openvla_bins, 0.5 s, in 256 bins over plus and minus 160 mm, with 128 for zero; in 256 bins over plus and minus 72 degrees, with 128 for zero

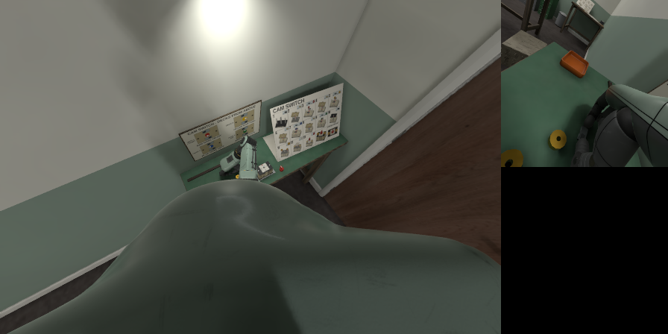R -125 39 1063, -3 46 89, -94 29 -18, 12, tips 22 34 129, 23 76 131, 8 54 76, -13 51 67. Camera 965, 0 -45 -89

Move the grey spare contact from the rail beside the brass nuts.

128 127 126 128 128 128 31 128 122 130 127 134 130 128 128 128 128 128 128
